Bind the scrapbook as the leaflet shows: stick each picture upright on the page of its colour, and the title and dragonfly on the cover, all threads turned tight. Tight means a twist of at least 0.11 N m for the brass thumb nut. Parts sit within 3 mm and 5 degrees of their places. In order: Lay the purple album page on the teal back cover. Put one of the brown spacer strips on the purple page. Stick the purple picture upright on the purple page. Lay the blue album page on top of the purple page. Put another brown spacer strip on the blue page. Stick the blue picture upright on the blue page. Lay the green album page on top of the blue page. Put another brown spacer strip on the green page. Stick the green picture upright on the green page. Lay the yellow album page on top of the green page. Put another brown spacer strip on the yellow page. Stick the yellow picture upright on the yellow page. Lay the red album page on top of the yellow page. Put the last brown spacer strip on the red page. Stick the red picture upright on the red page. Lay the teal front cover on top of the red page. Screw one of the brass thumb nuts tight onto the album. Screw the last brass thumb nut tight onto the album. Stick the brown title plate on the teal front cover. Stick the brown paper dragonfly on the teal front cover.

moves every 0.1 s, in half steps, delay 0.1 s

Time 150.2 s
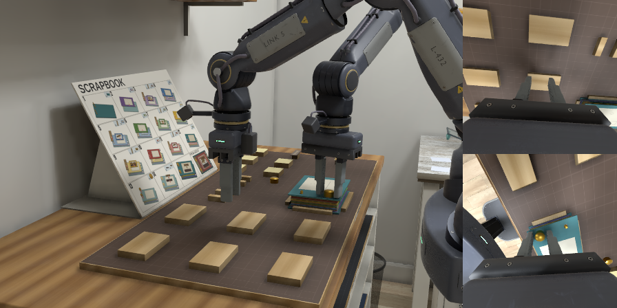C513 R551584516500600500408500538028e596480562 L501579493500600500533500595034e560482457

R502498499500392500500e480522535
R503500501500392500500
R502500499500392500500
R503498501500392500500
R502498499500392500500
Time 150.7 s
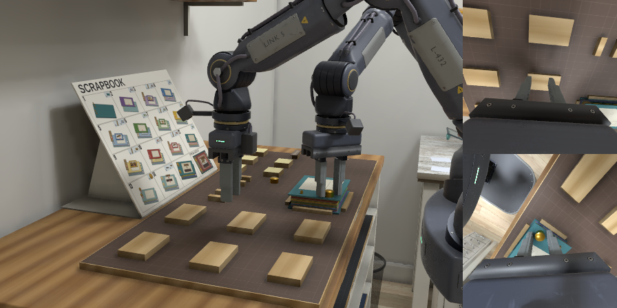C513 R551584516500600500416500445028e592486570 L501579493500600500533500595034e560482457

R503500501500392500500
R502500499500392500500
R503500501500392500483
R502498499500392500500
R502500499498400501500
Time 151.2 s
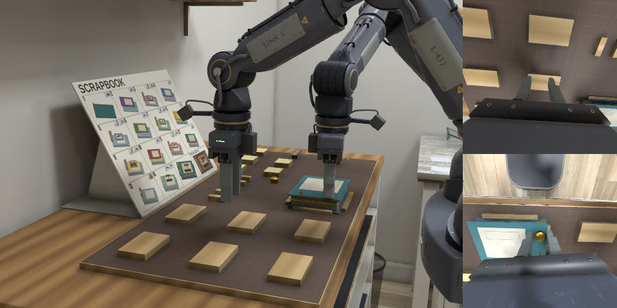C513 R551584516500600500498500400025e588492576 L501579493500600500533500595034e560482457

R502500499498438501500
R502500499500484500500
R502500499500544500500
R503500501500590500500
R503500501501612502500
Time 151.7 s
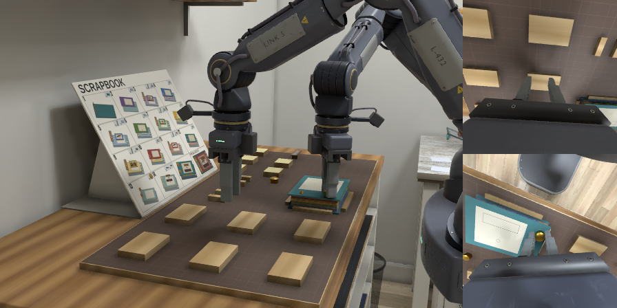C513 R551584516500600500495500400020e588491576 L501579493500600500533500595034e560482457

R503500501500616500500
R503500501500616500500
R503500501500616500500
R503500501502618499500
R503498501502614499500e511484473
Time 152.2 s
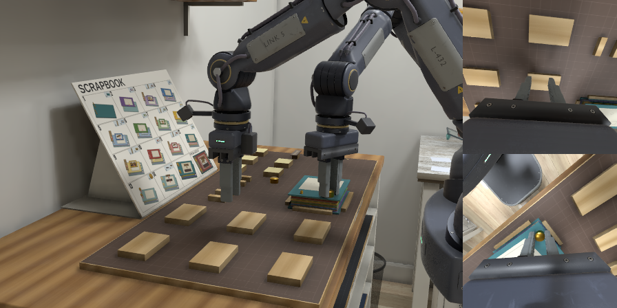C513 R551584516500600500411500454020e593485569 L501579493500600500533500595034e560482457

R503498501500616500500
R503498501500616500500
R503498501500618500500
R502498499500616500500
R502498499500614500500
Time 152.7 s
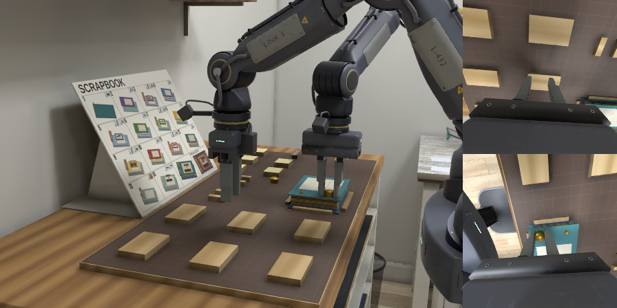C513 R551584516500600500416500554020e597480561 L501579493500600500533500595034e560482457

R502498499500614500500
R502498499500618500500
R502498499500614500500
R502498499500614500500
R502498499500618500500
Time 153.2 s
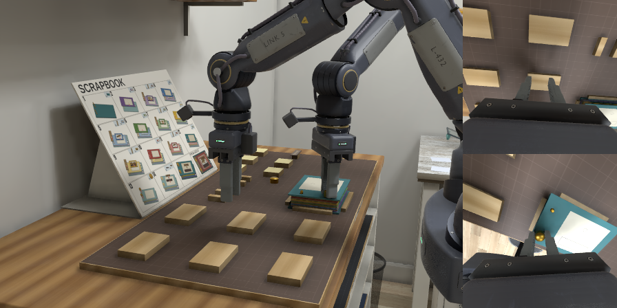C513 R551585516500600500503500600020e601477552 L501579493500600500533500595034e560482457

R502498499500616500500
R502498499500618500500
R502498499500616500500
R502498499500618500500
R503498501500616500500
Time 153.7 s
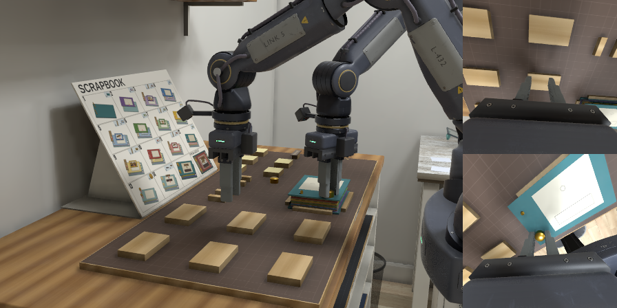C513 R551584516500600500587500549021e605475542 L501579493500600500533500595034e560482457

R503498501500616500500
R503500501502614499500
R503500501502614499500
R503500501500616500500
R503500501501610502500
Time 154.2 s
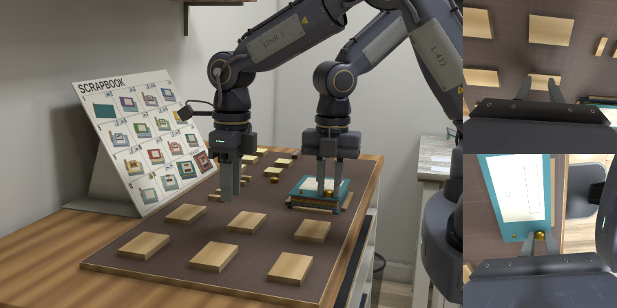C513 R551584516500600500586500449021e609475531 L501579492500600500533500595034e560482457

R504500501500570500500
R504500501500528500500
hold
hold
R504498501500500500512
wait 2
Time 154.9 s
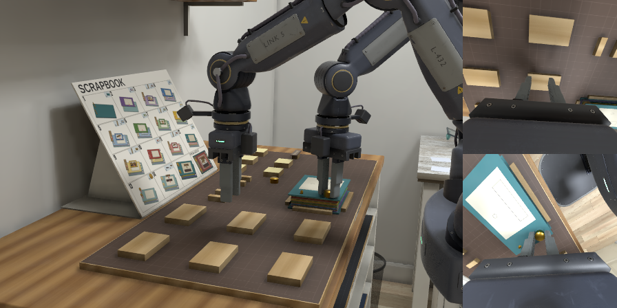C513 R551584516500600500566500425020e611475527 L501579492500600500533500595034e560482457

hold
hold
hold
R500500500
hold
hold
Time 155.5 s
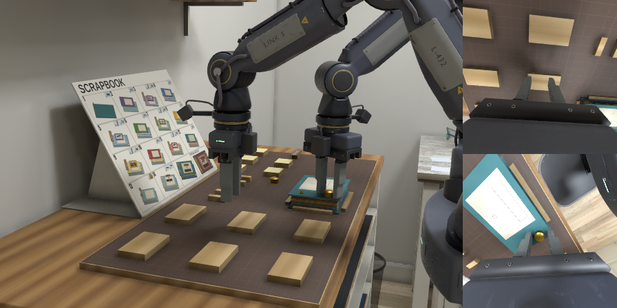C513 R551585516500600500566500425032e611476527 L501579492500600500533500595034e560482457

hold
R502480506500498500540
R502466516500494500540 L503498503
R500466549500476500540 L509498518
R500478585500458500540 L516498539
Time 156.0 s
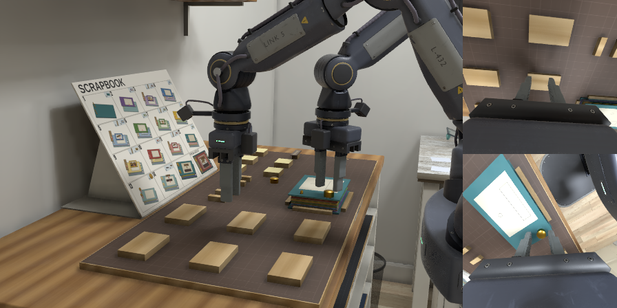C513 R551580520500600500571500430049e613473531 L502579494500600500533500595034e560482458

R500490608500446500537 L524498568
R498496613500444500500 L531496589
R500498613500444500500 L537496599
R500498614500444500500 L539496603
R498498615500442500500 L539498605
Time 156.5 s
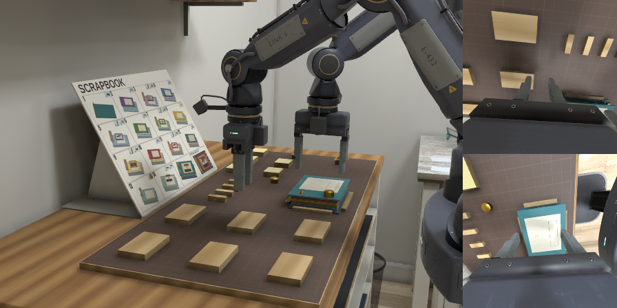C513 R550578549500600499596500472086e612471551 L509579516500600500533500594034e560483469

R497500611500442500500 L536498602
R498500615503442501500 L539498603e499518558
R500498613503444501500 L538498601
R498498613500442500500 L539498603
R497498616500442500500 L537498604
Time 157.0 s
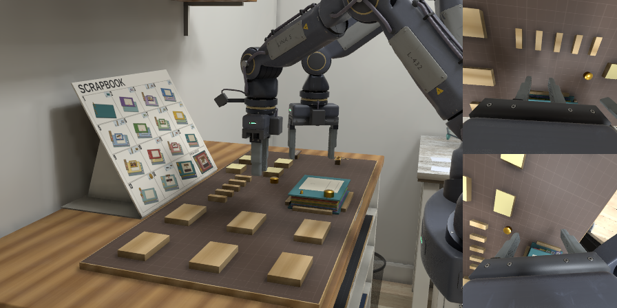C513 R549578578500600500597500523086e612473568 L518579542500600500533500595034e561487485

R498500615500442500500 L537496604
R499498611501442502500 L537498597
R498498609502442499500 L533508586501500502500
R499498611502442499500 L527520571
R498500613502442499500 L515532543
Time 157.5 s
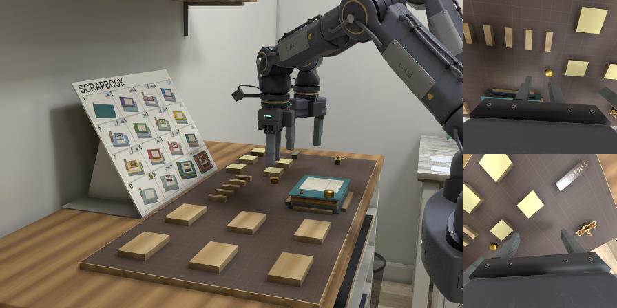C513 R548578608501600500573500568086e610479582 L527580566500600499533501595034e564496502

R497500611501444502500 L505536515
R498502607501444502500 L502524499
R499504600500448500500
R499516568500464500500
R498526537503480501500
